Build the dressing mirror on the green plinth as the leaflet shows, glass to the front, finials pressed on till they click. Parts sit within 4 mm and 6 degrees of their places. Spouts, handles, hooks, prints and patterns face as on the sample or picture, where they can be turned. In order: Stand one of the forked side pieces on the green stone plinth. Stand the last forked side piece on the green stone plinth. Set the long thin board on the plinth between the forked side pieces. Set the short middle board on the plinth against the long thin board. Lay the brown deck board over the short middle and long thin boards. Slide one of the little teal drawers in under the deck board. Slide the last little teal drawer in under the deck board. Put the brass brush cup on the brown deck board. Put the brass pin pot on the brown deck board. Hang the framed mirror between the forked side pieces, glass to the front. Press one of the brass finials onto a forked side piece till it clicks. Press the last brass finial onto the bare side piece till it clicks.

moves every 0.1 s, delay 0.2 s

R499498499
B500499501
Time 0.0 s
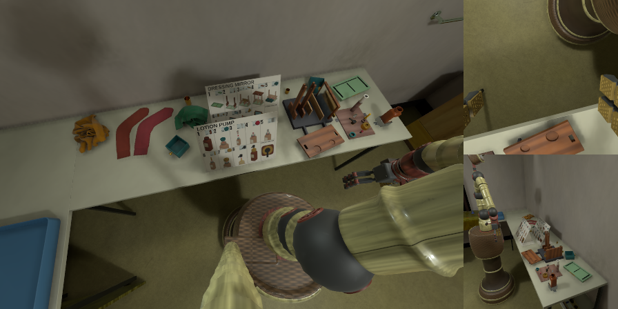C567 R627676293500600500400500504132e562532258 E502567

R499499499 B500495503
B500489505
B501484508
B501479511
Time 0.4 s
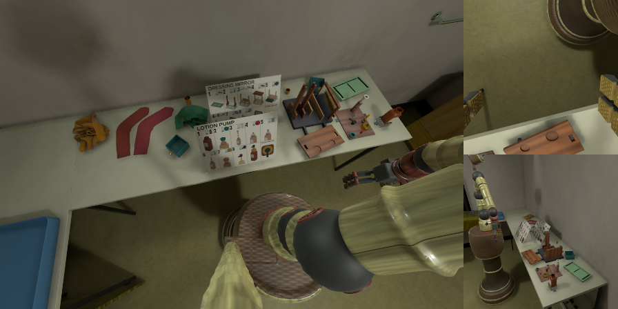C567 R627676293501600500400501504132e563532258 E502567

B501473513
B501468516
B501464518
B501460521
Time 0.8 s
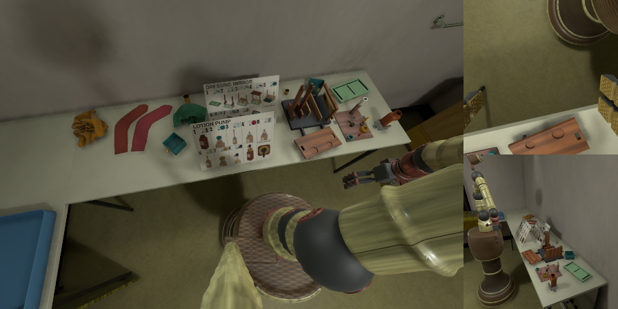C567 R627676293501600500400501504132e563532258 E502567

B502455523
B502451525
B502448526
B503445527
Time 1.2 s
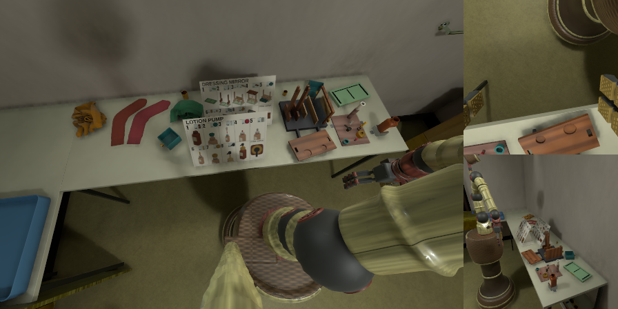C567 R627676293501600500400501504132e561532259 E502567

B503442529
B503439531
B503438532
B503436532
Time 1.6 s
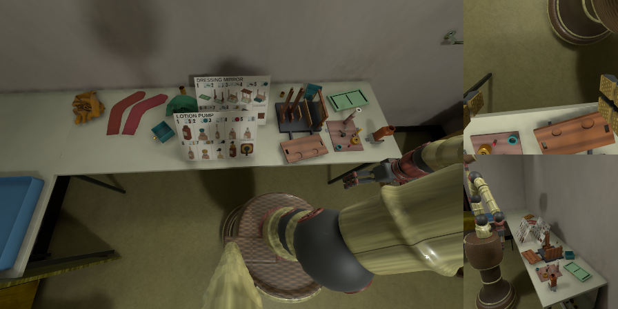C567 R627676293500600500400500504132e563532259 E502567

B503435533
B503434533
B503435533
B504435533
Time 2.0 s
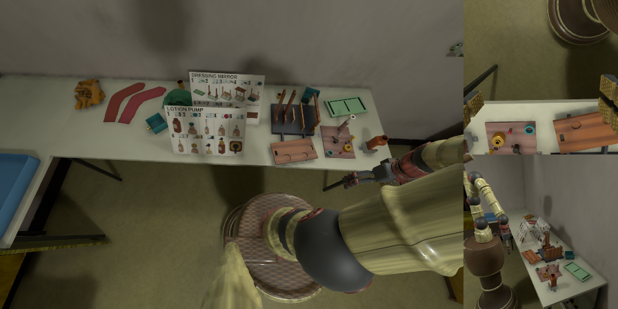C567 R627676293500600500400500504132e559532259 E502567

B504436533
B503437532
B503438531
B503440530
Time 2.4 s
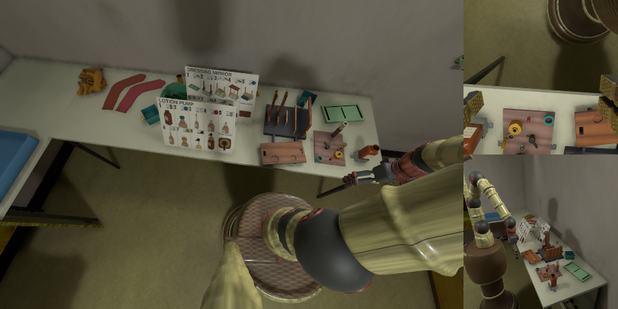C567 R627676293500600500400500504132e562532259 E502567

B503443529
B502446527
B502449525
B502453524
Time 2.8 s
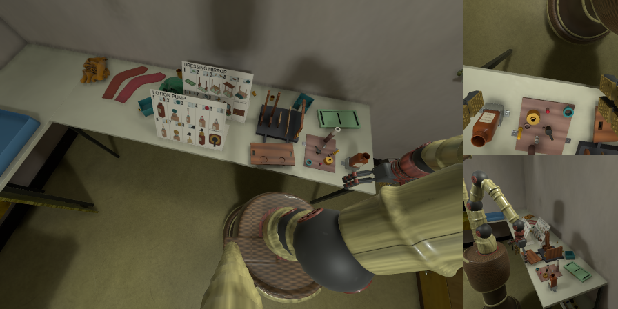C567 R627676293500600500400500504132e559532259 E502567

B502457522
B501462520
B501466517
B501471515
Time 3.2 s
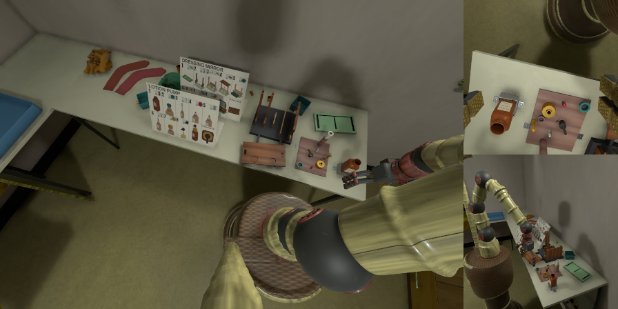C567 R626676293500600500400500504132e560532258 E502567

B501475512
B501481510
B501486507
B500492504
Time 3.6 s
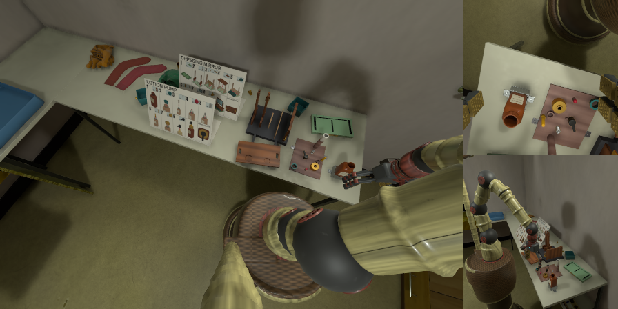C567 R626676293500600500400500504132e560532258 E502567

hold
hold
hold
hold
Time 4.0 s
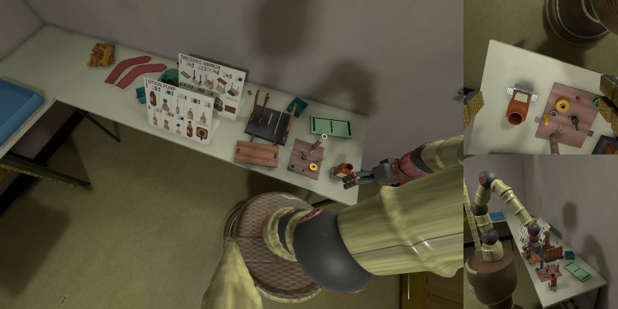C567 R626676293500600500400500504132e561532258 E502567

hold
hold
hold
hold
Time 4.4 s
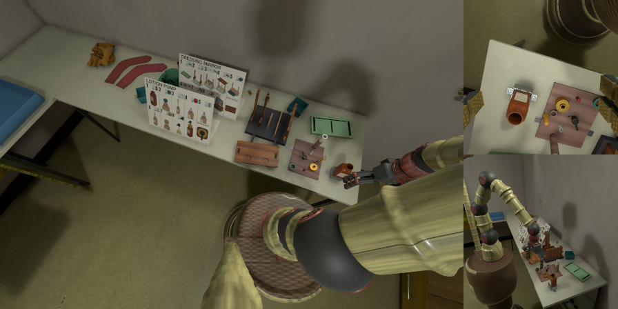C567 R627676293500600500400500504132e563532258 E502567

R491497509500501500460
R484496520500502500460
R476494532500502500460
R472493539500503500500
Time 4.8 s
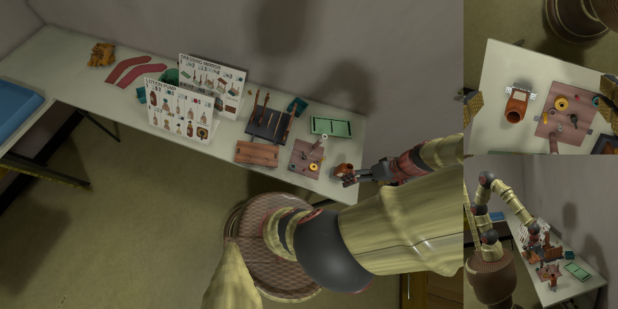C567 R625676296500600500400500505132e562532259 E502567

R469493542501503500500
R468493542501503500460
R468493542501503501460
R469492543501503501460
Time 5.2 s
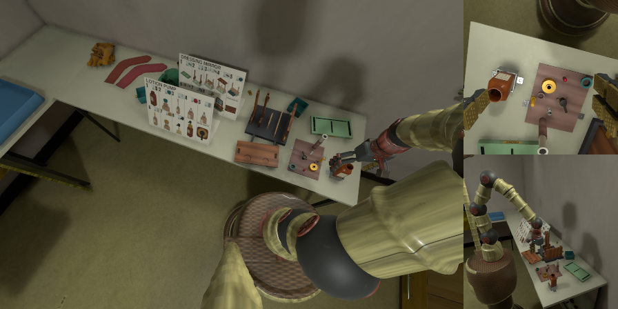C567 R616674310501600499400501509122e559531261 E502567

R469493543501504501460
R468493543501504501460
R468493543502503501460
R469493543502503501460
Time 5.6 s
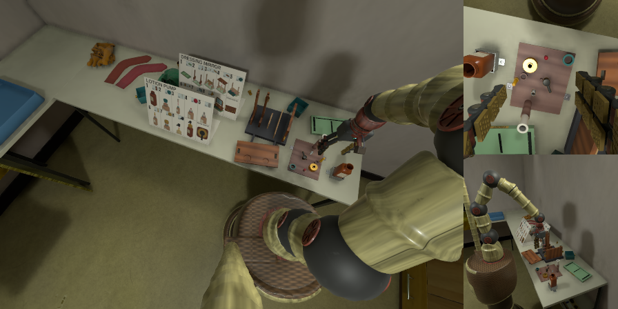C567 R601671330501600498401502515081e557532266 E502567

R469493543501504501462
R469493543501504501500
R469493544501503501500
R469493543501503501500
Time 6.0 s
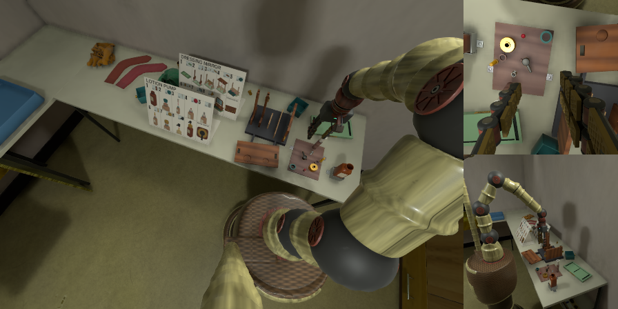C567 R588669349501600499402501520045e556533274 E502567

R469493543501503501500
R469493543501504501500
R469493543501504501500
R469493543501503501500
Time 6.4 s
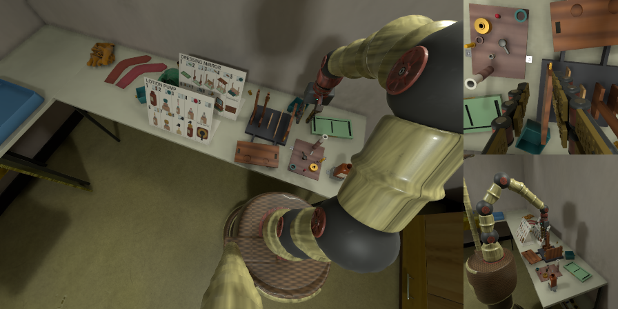C567 R577667365501600499403501524029e554535284 E502567

R470492543501503500500
R470493543501504500500
R470494543501504501500
R470495543501503501500
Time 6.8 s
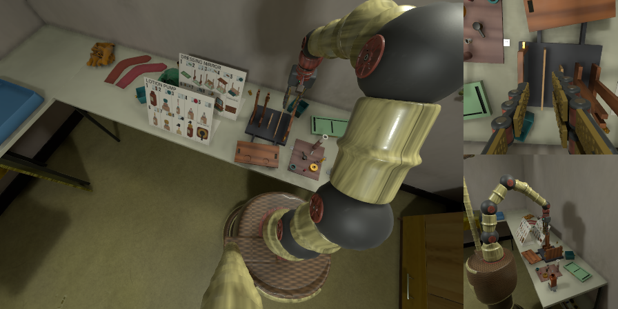C567 R562664385501600499404501530029e551539295 E502567

R470498542501503501500
R471501540501503500500
R479507530501503500500
R487511519
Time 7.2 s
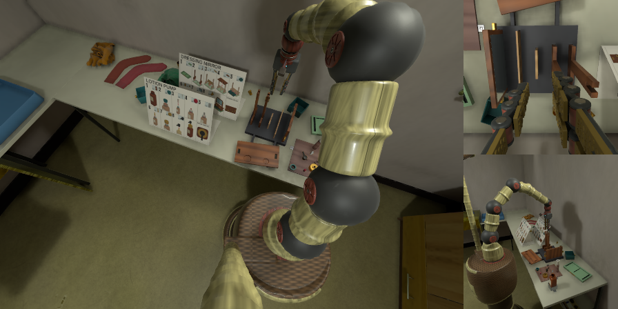C567 R551663402501600499406501534029e547545308 E502567

R495508507501501501500
hold
hold
hold
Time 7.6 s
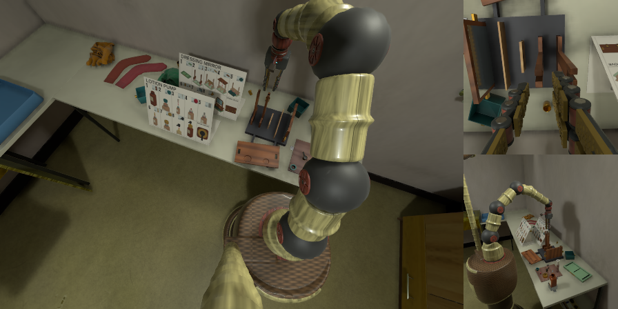C567 R544667411501600499407501537029e545551316 E502567

R501499500
hold
R501505499
R502515498500500501500
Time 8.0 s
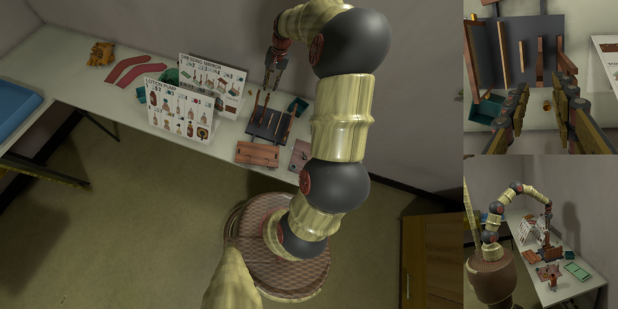C567 R544667411500600500407500537029e544551316 E502567

R503525498
R503531499500500501500
R502534499
R501533498
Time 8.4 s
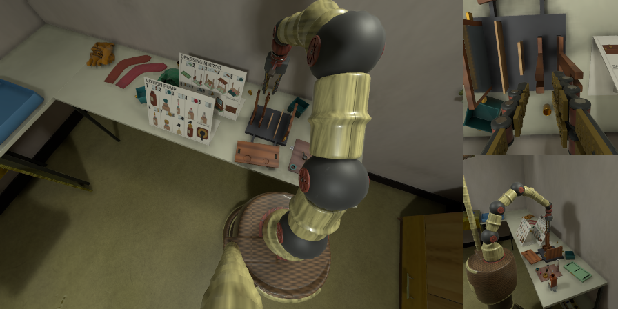C567 R545675411500600499407500537029e545553319 E502567

R501529498
R501525498
R501518498
R501507499
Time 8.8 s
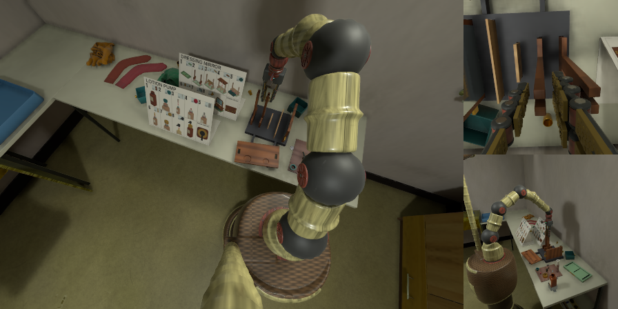C567 R545689411499600499407500537029e545559323 E502567

hold
hold
R501498498500500500471
hold
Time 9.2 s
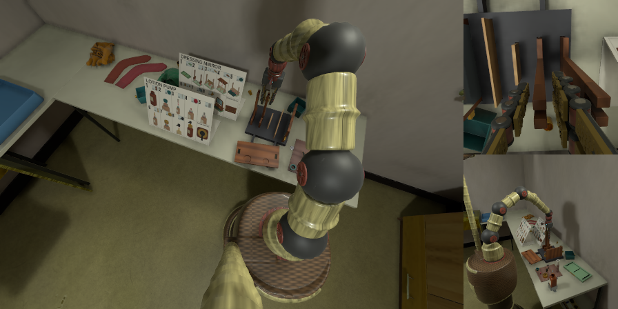C567 R545693411499600499407500537029e545561325 E502567

hold
hold
hold
hold
hold
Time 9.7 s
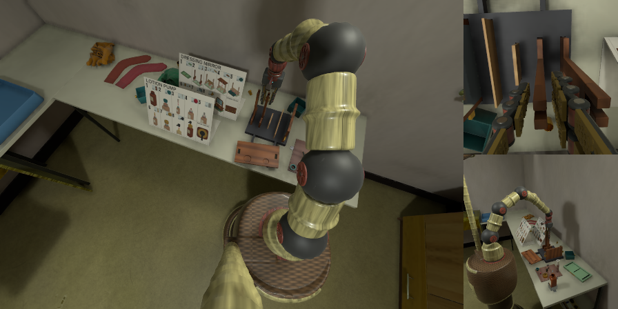C567 R545693411499600499407500537025e545561325 E502567

hold
hold
hold
hold
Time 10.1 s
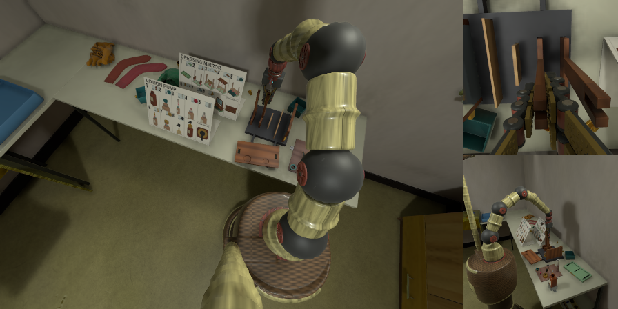C567 R545692411499600499407500537011e545561325 E502567

hold
R501495499
R501490499
R501482499
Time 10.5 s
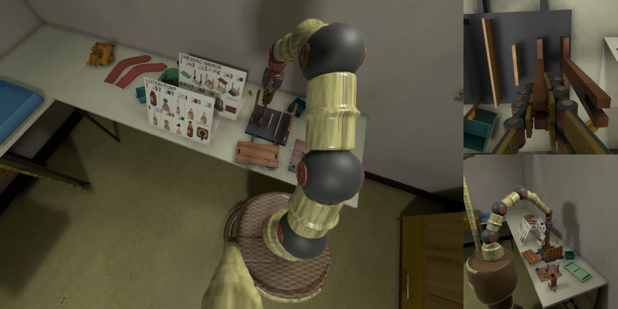C567 R545693411499600499407500537011e545561325 E502567

R501476499
R501478499
R501488498
hold
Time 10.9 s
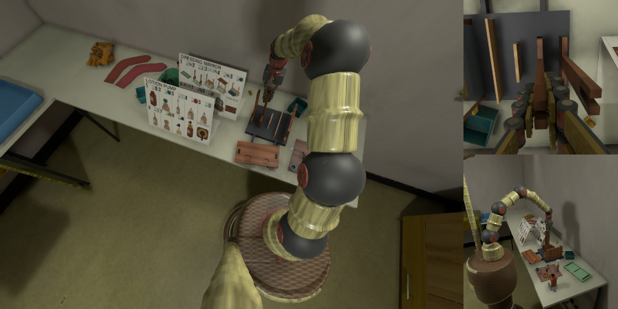C567 R545687411499600500407500537011e545559323 E502567

hold
hold
hold
R501497498
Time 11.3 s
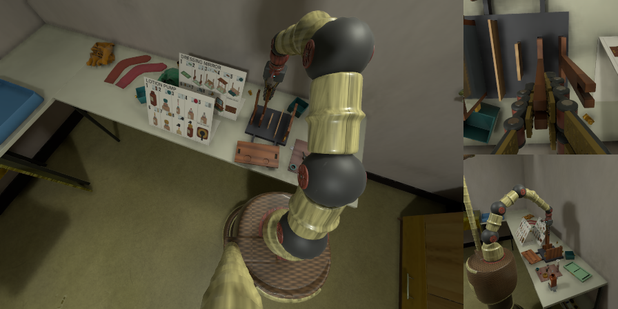C567 R545684411499600499407500537011e545558322 E502567

R502496497
hold
hold
R501498499
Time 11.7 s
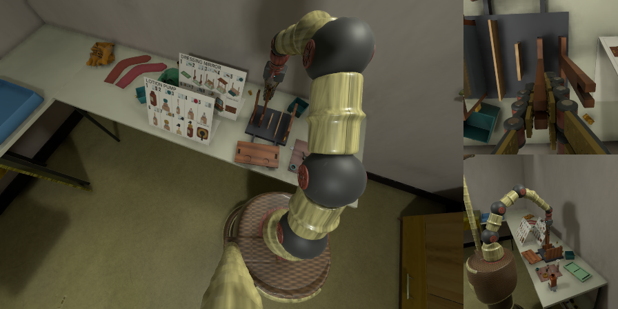C567 R545684411499600499407500537011e545557322 E502567

hold
R501495499
R501484499
R501470499
R501456499
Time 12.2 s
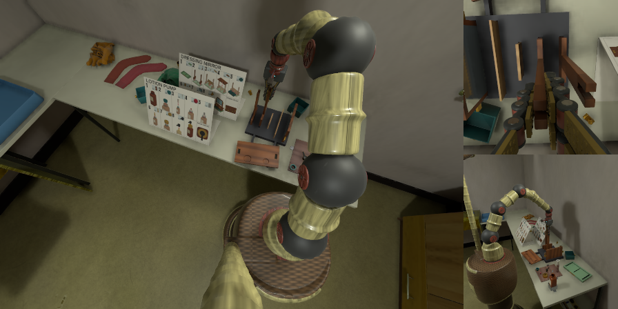C567 R545683411499600499407500537011e545557322 E502567

R501447498
R502443499
R504444499
R511446499
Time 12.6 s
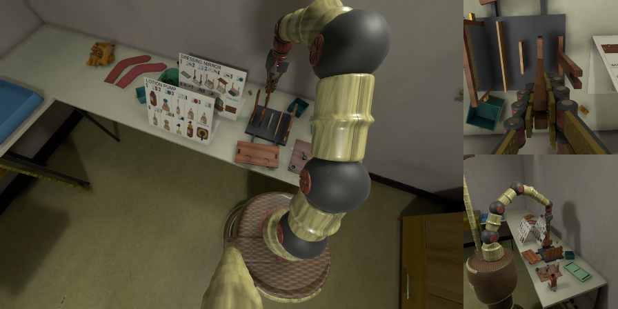C567 R545670410499600500407500537011e545551316 E502567

R520449498500499500500
R534459496500498501500
R545472495500498501500
R552489493500498500500
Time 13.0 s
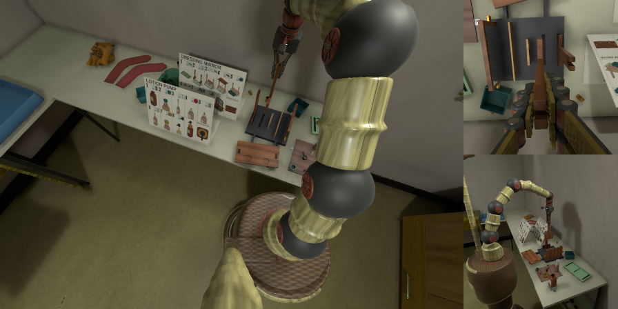C567 R549645410499600499407500536011e547545309 E502567

R555500493500498499500
R554508494500497499500
R553511494500497499500
R553512493500497499500
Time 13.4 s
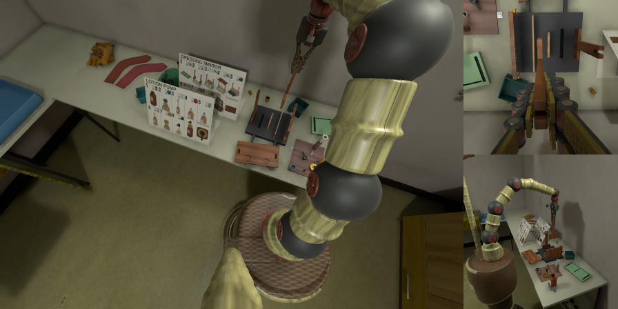C567 R569639408498600500406499533011e554543307 E502567

R553512493
R553512493500498500500
R553512493500497499500
R553512493500497499500
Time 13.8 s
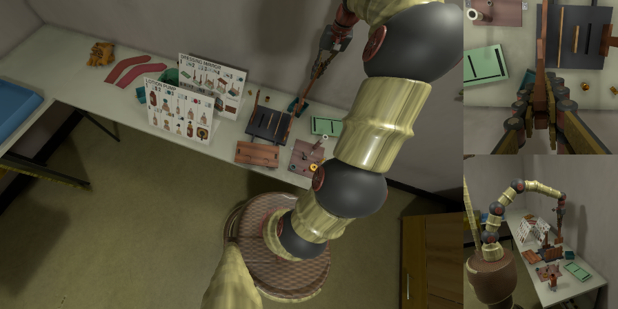C567 R591645406499600499404499529011e563546309 E502567

R552512493501498499500
R551512493501498499500
R551512493500497499500
R551512494500497499500
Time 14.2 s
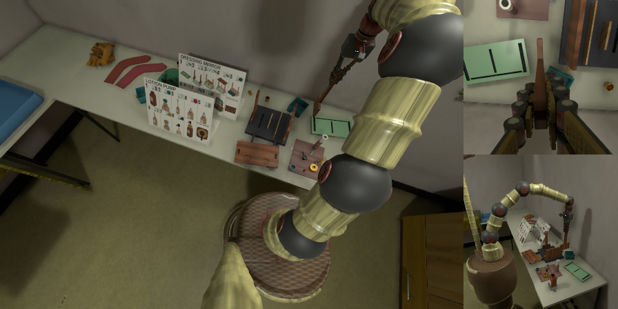C567 R614651403499600499403499526011e573551311 E502567

R551512494500498500500
R551511494500498499500
R551512493501497499500
R551512493501497499500
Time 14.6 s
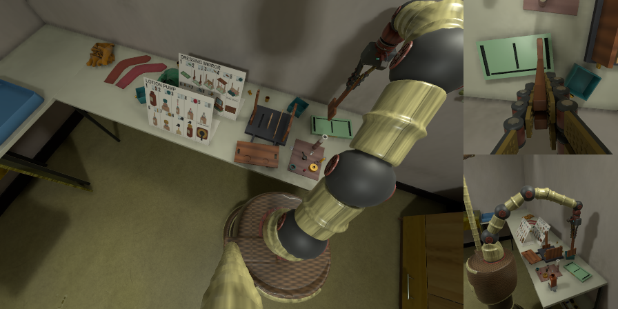C567 R636657401498600499402499522011e585558314 E502567

R551512493500498499500
R550514494500498499500
R548519494500498499500
R545524494501498499500
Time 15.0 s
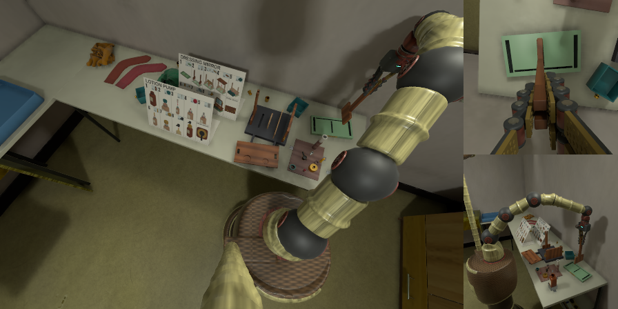C567 R658662398499600499402499518011e597568317 E502567

R537529494501498499500
R522528496
R508524498500499499500
R499512499
